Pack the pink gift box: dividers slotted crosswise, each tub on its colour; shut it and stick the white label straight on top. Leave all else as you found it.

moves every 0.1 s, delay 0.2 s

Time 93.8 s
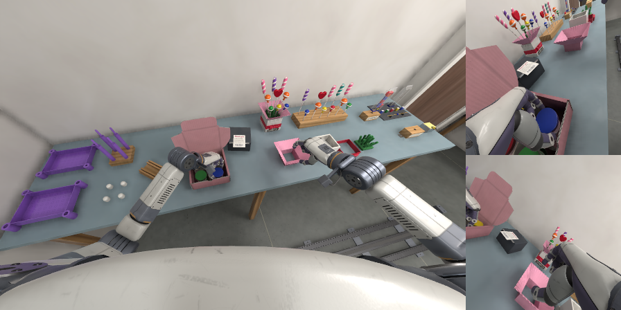C554 R564624344480589541461455580031t515515624i515578625m506543575r490540567l478539560e629594236 L481656341518598490448500415033t515488625i515423626m507455563r490457556l478459551e416629259 E500554

Lt500501500i500496500m500502507r500501505l500501503
Lt500498500m500500506r500501503l501501506
R499500501500498500500 L500498500i500501500m500500505r500499505l501501504
R496499502501495499500 L500495500r500501505l501501504
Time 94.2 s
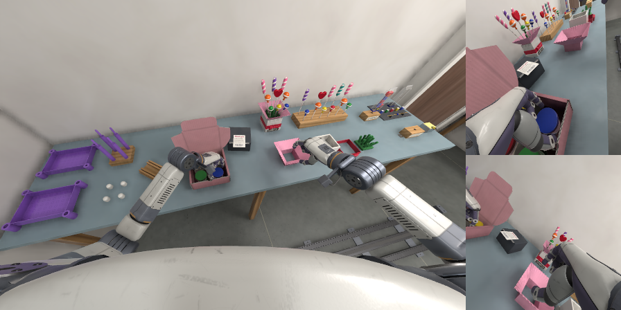C554 R564624344480589541461455580031t515515624i515578625m506543575r490540567l478539560e629594236 L481656341518598490448500415040t515492625i515416626m507457569r490459560l478460554e416629260 E500554

R490498504502490498500 L500489500m500500502r500501505
R483496508503484497500 L499483499500501500500m500500501
R475495512504478496500e509479537 L495476496502504500500l500500501
R467493517505474495500e499493543 L489471492505508501500
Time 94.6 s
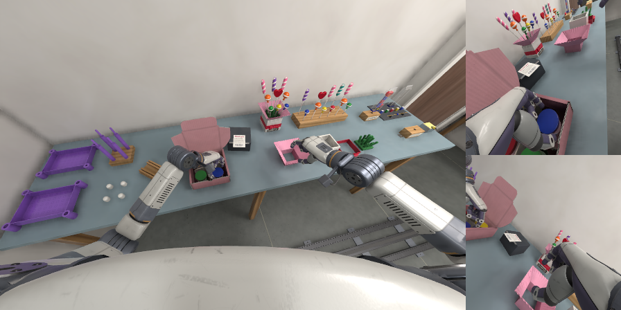C554 R561624345478589540453454575031t515515624i515578625m506543575r490540567l478539560e631591239 L481653341518598490448500414038t515490625i515417626m507457573r490460565l479461559e416628260 E500554

R458491519506471495500e488511546 L479467489508513501500
R452489521507469495500 L470463488512517501500
R448488522508468496500 L461462491514521501500
R446488524509468497500 L457461496516524500500e454473492
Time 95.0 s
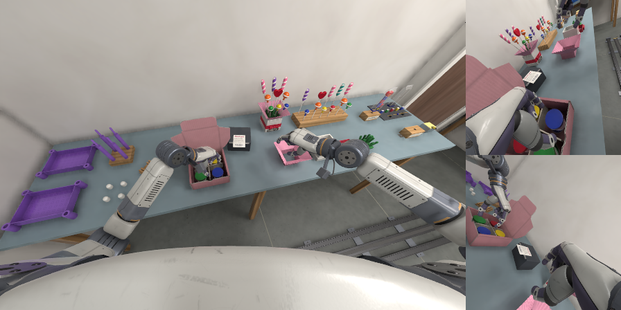C554 R548621351470588537428454552031t515515624i515578625m506543575r490540567l478539560e631588254 L476642339515599495438506422037t515490625i515417626m507456574r490460566l479461560e410626261 E500554

R446488524509469498500 L455463503516525499500e458472494
R446489525509469499500 L454463509517526497500e464472496
R447489524509469500500 L455465515517526496500e471475501
R448489524509469500500 L456466520517526494500e481480508
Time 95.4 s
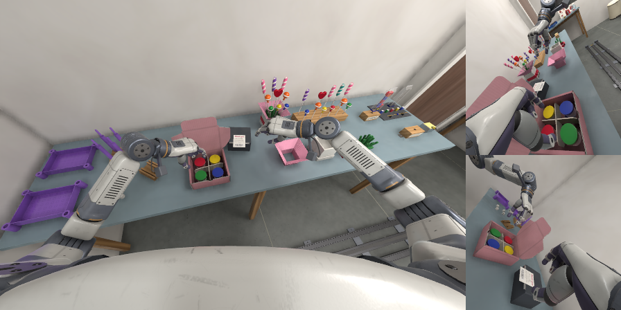C554 R527617360459585532413453513031t515515624i515578625m506543575r490540567l478539560e617598275 L460627338516598511418520447037t515490625i515417626m507456574r490460566l479461560e393617258 E500554

R450490523508469501500 L461471525516525493500
R453490523508469502500 L465474530515525491500
R459492520508471502500 L471479532514524491500
R467494517507475502500 L478486532512522492500
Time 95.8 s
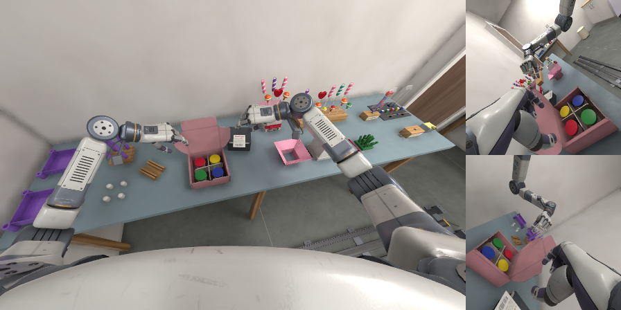C554 R507613368447582522416453472031t515515624i515578625m506543575r490540567l478539560e596600297 L444615346529592525408534482037t515490625i515417626m507456574r490460566l479461560e385608260 E500554

R477496512506480502500 L487492528510518493500
R486497507504485502500e470478520 L494497521507513495500
R494498504502491501500e484483512 L498499512504507497500
L500500505
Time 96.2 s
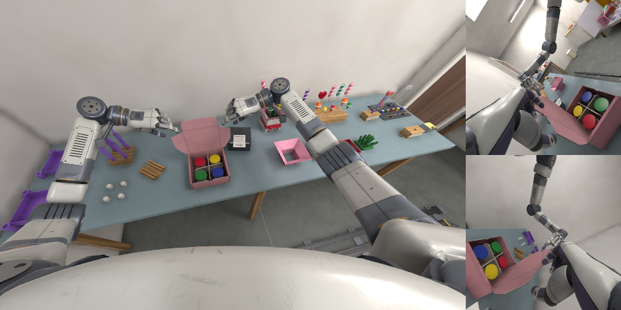C554 R495610373439578510432454443031t515515624i515578625m506543575r490540567l478539560e574592312 L437609358546584528411545513037t515490625i515417626m507456574r490460566l479461560e388605274 E500554

L500500501
hold
hold
R498503500t500501500i500499500r500500499 L501503501500501500500t500496500i500504500
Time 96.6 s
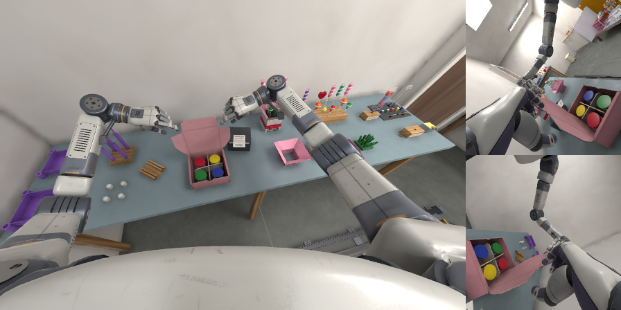C554 R494610374438578508435454439031t515515624i515578625m506543575r490540567l478539560e570587315 L437609360549582528413546518037t515490625i515417626m507456574r490460566l479461560e390604278 E500554

R496505499 L504505501500503500500
R492508498 L507509502500504500500t500496500i500504500
R489511497 L510511502500504500500t500499500
R487513496500503500500 L511513502500501500500t500494499i501507499m500500499r500500499l500500499
R488512496500507500500 L512513502500496500500t500499500i500503500m500500501r499500500l501500500
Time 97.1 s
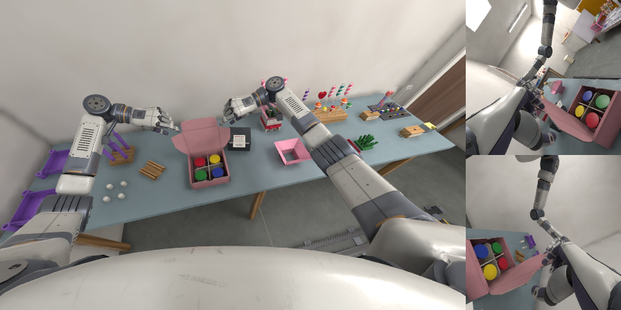C554 R492611373438578508435454439030t515516624i515578625m506543575r490540566l478539560e569588315 L438611360550582527413546520032t515486625i515421626m507456574r490460566l479461560e391605279 E500554

R490509496499513500500 L510510501499488500500i500499500r499500500
R493505496496518500500 L508506500497482499500i500497500r500500501
R496503497493522499500 L505503498495476498500i500498500
R497501497490525499500 L504501498494473496500
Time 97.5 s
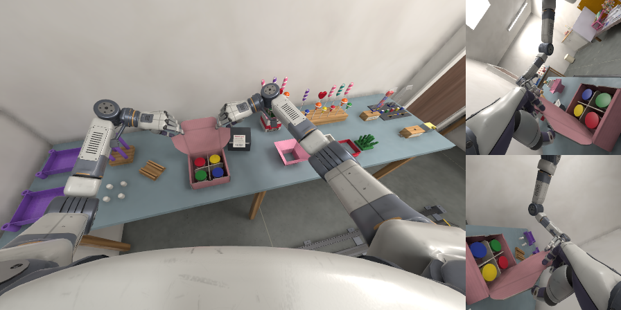C554 R488616372439578512430454445030t515516624i515578625m506543575r490540566l478539560e570593312 L442616361549583528413546516028t515484624i515424625m507457574r490460566l479461559e394607278 E500554

R497500496487526500500e525512484 L504501496492472495500
R497500495485526502500 L505501496492472493500t502499500
R496501494485526503500t503501501i499501500 L507501495492472492500
R495501493486525505500t504501501 L509502494494472491500
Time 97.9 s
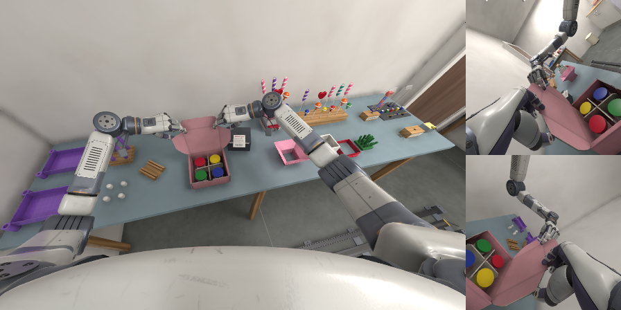C554 R487616371445581521417451474030t513515624i516577625m506543575r490540566l478539560e579599306 L443616361541583537414549484030t513485624i515423625m507457574r490460566l479461560e392612267 E500554

R492501491489524507500t505501501i499502500 L512502494496474490500t505499500i499499500
R490502490491522508500t506501500i499503500 L514502495498477490500i499498500
R487502490494517508500t507501500i499505500 L515501497500482491500t506499500
R487502492497512507500t507501500 L515501499501487492500t506498500i499497500
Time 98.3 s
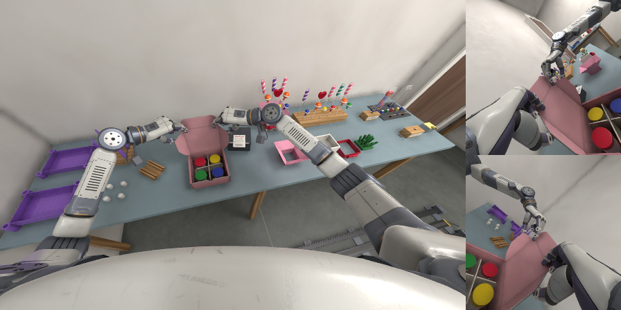C554 R485616369448582524417445511029t511515624i516575625m506543575r490540566l478539560e586602300 L446616359536583544432555452029t512485624i516424625m507456575r490460566l479461560e392617255 E500554

R488502494498506506500 L512502500501493494500
R491502496t507501501i499504501 L509502500t505498500i499497500
Rt506501500 L505502501t505498500
R496502499500500501500 L503502501500500499500i500497500
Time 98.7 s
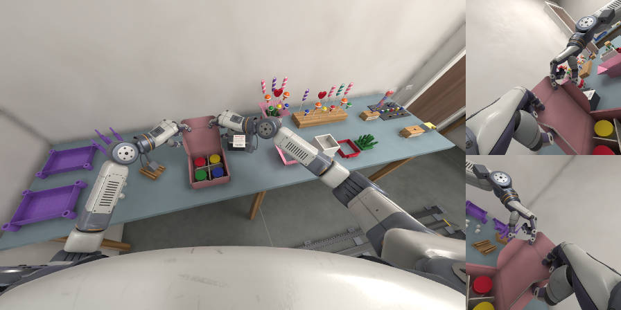C554 R481616366445579529426438528030t514515624i515578625m506543575r490540566l478539560e588606296 L451616359535579551448562441029t514485624i515423625m507456575r490460566l479461560e399623249 E500554

Rt504502500r500500501 Li500497500
R498501500
Rt500504500i500496500m500500499l500500499
Rt499508499i501491499m500500497r500501498l501500498 Lt503498501
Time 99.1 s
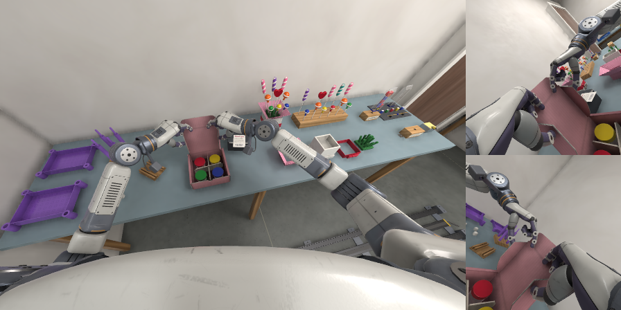C554 R480616365444577529428437528032t516515624i514580626m506543575r490540566l478539560e587607295 L452616359536578551449563441030t516484624i515422625m507456575r490460566l479461560e400623248 E500554

Rr500500497l501500497 Lr500500499
R500500501500500501500t499498500i500503500m500500501r500501500l501500500 L501501500500500499500t503500501i500497501
R501500501500501504500t501496500m500500502r500500502l500500501 L500501499502499496500i500499500
R503500500500503508500t501496500r500500502 L498501498504498492500t502502500
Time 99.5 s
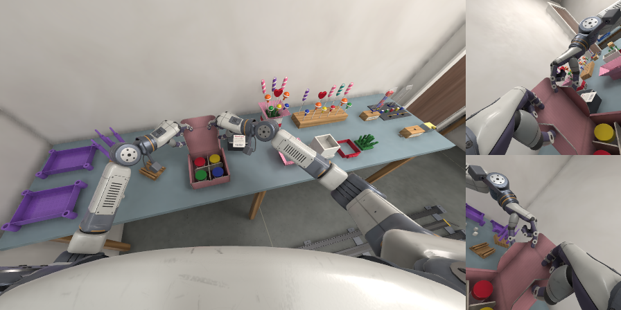C554 R480616365444577529428437528026t514517624i515573625m506543572r490540565l479539558e587607295 L452616359536578551449563441030t516484625i515420625m507456575r490460566l479461560e400624248 E500554

R506501500500504514500t502498500 L496501497506496487500i500501500
R508501500500507519500 L494501497509493483500e520512474
R510501501501509523500 L492501496511490480500e530515470
R511501500502513524500t502501500 L490502496512487479500t501500500e541518468
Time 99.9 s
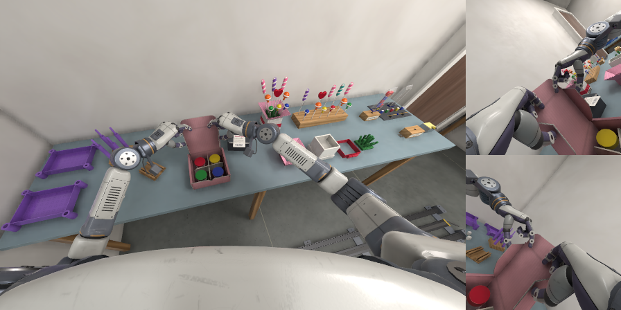C554 R481616365437572530435430530034t514513624i515579626m506543574r490540566l479539559e588610291 L451616358542572556456570443032t516486625i515420625m507456575r490460566l479461560e402625244 E500554

R511502500502516523500 L489502495512484480500e553519470
R511503500501519519500 L490503496510481483500e555516473
R510504501499521515500t502502500 L491503497506479486500e553511476
R507503502497519510500 L493504499501481490500t500500499e528504483
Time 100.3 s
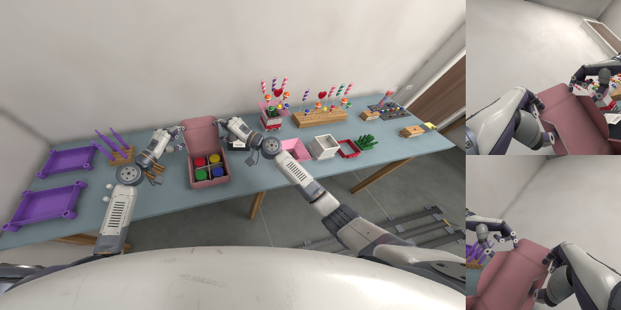C554 R484615366424550542463415537034t514512624i515579626m506543574r490540566l479539559e580624275 L448615357548551572485585450033t516486625i515420626m507456575r490460566l479461560e415631233 E500554

R503503503494514506500t502502500 L496503501497486492500e492496490
R500499503493509504500 L499500502496492494500e477494496
R500500504493506503500 L499499502495494495500e497499498
R500500504490504502500 L499500503492496494500e530507503
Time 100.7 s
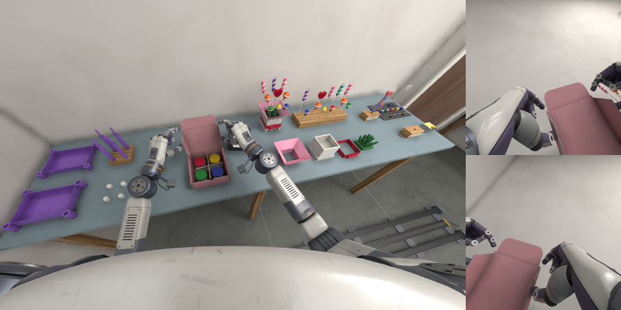C554 R488616367429541558486412546032t515514624i515579626m506543574r490540566l479539559e571631263 L444616357536542584509587452032t515486624i515420626m507456575r490460566l479461560e426633226 E500554

R501502505484500501500 L498501505486500492500e545510511
R501504507478495498500t503501501 L498503507480505491500e528507520
R499505508476489497500 L498503509478511491500e492501526
R495504508478484496500e527430555 L499504509479515494500t502499501e459495529
